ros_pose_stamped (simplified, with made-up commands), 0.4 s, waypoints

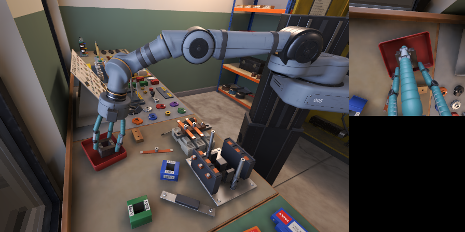R 264 -718 894, 13 -25 -96, -20 -96 22, 70. Base. Camera 712 -408 1345, -83 -11 -54, -16 99 4
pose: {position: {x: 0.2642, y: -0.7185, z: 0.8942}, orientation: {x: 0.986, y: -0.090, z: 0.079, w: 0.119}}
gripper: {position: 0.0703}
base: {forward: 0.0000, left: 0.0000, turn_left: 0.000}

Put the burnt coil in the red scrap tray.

pose: {position: {x: 0.2636, y: -0.7198, z: 0.8932}, orientation: {x: 0.986, y: -0.093, z: 0.078, w: 0.117}}
gripper: {position: 0.0853}
base: {forward: 0.0003, left: 0.0002, turn_left: 0.000}
